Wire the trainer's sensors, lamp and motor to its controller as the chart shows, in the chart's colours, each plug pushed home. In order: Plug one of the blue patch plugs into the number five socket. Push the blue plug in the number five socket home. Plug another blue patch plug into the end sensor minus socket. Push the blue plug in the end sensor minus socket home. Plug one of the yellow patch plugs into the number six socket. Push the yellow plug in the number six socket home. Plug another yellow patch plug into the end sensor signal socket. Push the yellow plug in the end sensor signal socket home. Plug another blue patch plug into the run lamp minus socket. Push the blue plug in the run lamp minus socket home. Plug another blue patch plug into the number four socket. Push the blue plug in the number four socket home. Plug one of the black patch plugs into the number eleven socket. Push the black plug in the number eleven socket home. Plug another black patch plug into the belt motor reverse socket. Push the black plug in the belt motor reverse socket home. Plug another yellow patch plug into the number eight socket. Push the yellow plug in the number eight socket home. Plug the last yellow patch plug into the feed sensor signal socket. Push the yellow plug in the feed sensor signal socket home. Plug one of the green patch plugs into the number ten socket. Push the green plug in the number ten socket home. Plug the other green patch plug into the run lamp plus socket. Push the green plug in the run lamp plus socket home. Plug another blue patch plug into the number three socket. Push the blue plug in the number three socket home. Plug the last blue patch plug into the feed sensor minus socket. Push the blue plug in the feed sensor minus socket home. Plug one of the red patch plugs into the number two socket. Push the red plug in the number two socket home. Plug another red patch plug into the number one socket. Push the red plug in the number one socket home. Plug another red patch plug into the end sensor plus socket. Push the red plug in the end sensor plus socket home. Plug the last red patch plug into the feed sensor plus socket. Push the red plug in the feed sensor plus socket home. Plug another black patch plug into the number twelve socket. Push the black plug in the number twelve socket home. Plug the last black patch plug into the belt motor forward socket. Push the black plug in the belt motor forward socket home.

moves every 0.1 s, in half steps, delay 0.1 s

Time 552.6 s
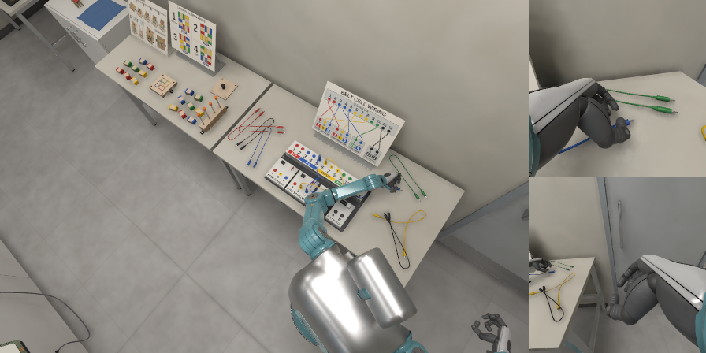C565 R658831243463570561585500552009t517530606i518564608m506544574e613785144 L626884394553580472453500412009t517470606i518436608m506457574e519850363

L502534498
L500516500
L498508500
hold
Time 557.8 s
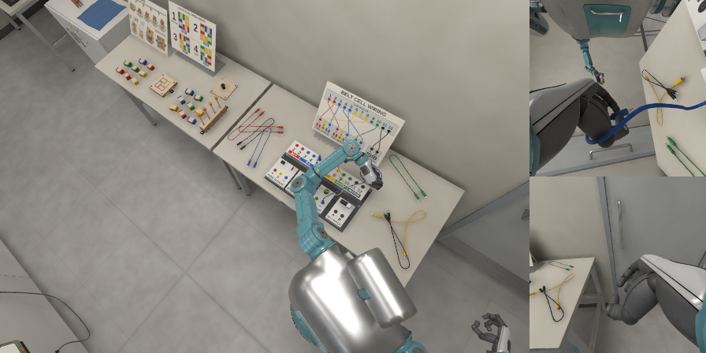C565 R658831243463570561585500552009t517530606i518564608m506544574e612785144 L593836383577563489502515599001t518465606i519443608m507455562e504830378

L482482496513524473500t501492496i501508495
L488488497508518481500t501495498i501506497
L492492499505510489500t501496498i501505497
hold
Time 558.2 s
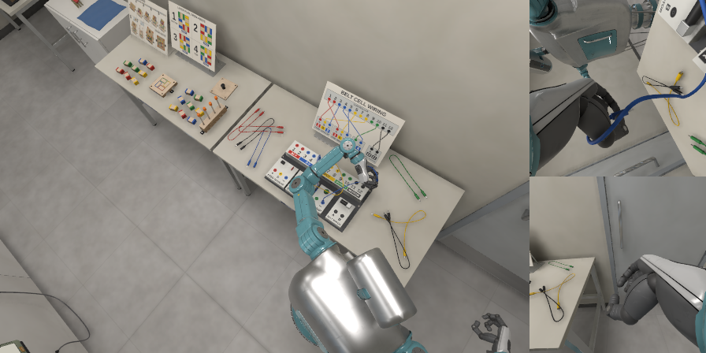C565 R658831243463570561585500552009t517530606i518564608m506544574e613785144 L589831382585549480523501597001t518465606i519443608m507455562e503830378

L500500500t500496498
hold
hold
B500501500
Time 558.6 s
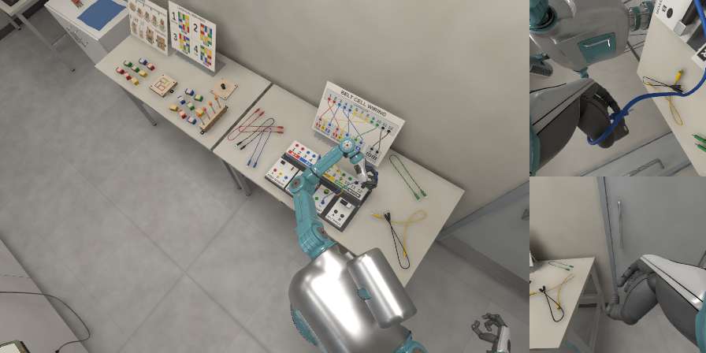C565 R658831243463570561585500552009t517530606i518564608m506544574e613785144 L589831382585548480523500597001t518465606i519443608m507455562e503830378

B498506498
B495513496
B491521493
B488528491
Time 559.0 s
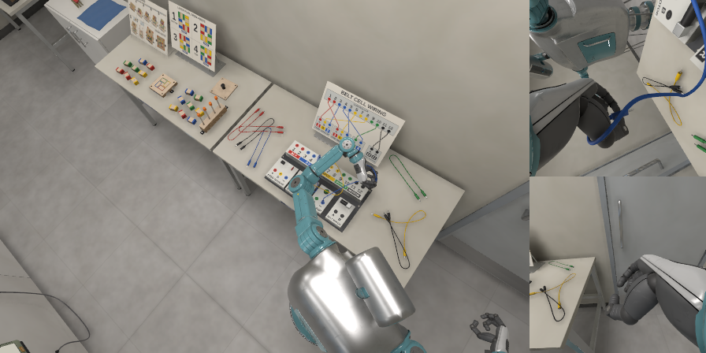C565 R656831243463570561586500552009t517530606i518564608m506544574e610785145 L588831383585548479524500597001t518465606i519443608m507455562e502830379

B485535488
B483542486
B481548484
B479553483
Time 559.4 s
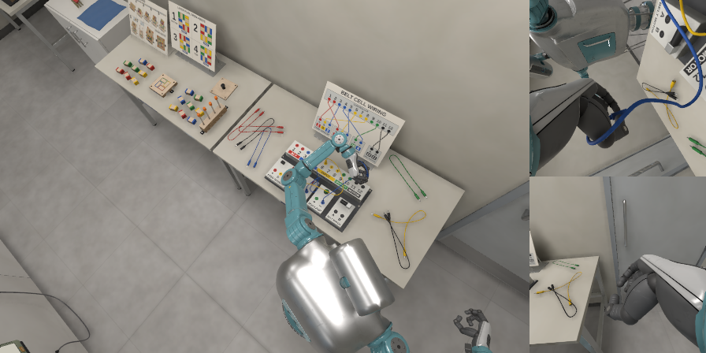C565 R640831249466570562588500548009t517530606i518564608m506544574e586785154 L577830390584548476528500596001t518465606i519443608m507455562e489830393

B477557481
B476560480
B475562479
B475564479
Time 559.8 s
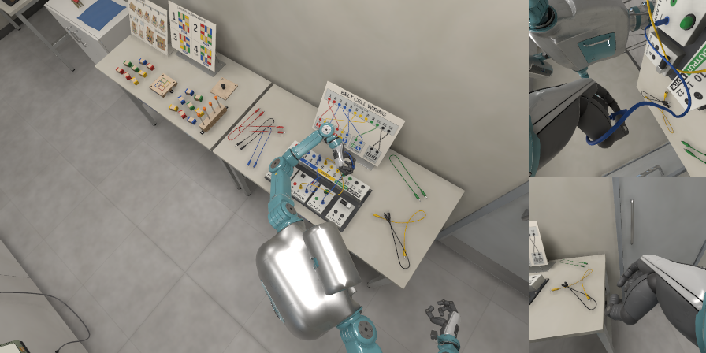C565 R619831256469570564590500544009t517530606i518564608m506544574e563785163 L563830401583548471533500595001t518465606i519443608m507455562e478830406

B474564479
B475563479
B475562479
B476559480
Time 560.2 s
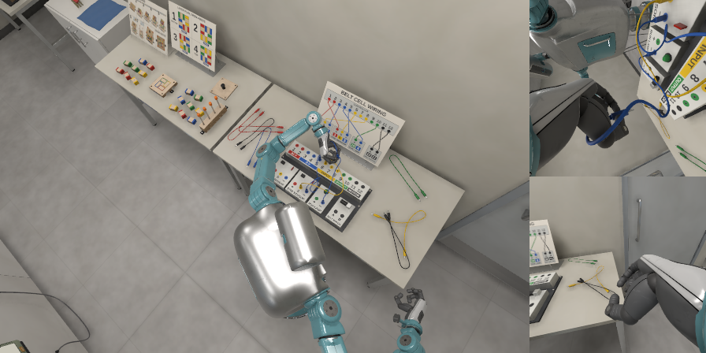C565 R590831269474570566593500537009t517530606i518564608m506544574e524785181 L545830417580548465539500592001t518465606i519443608m507455562e459830431

B478556481
B480551483
B481546485
B484540487
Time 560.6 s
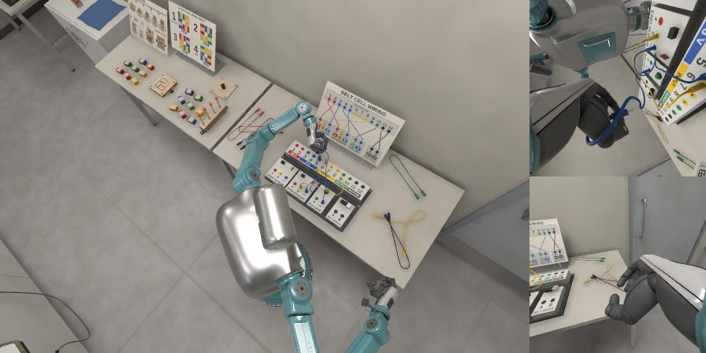C565 R569831280478570567595500532009t517530606i518564608m506544574e500785195 L533831431578548461545500590001t517465606i519443608m507455562e448830448

B487533488
B489526491
L502500498500502500500 B492519494
B495511496
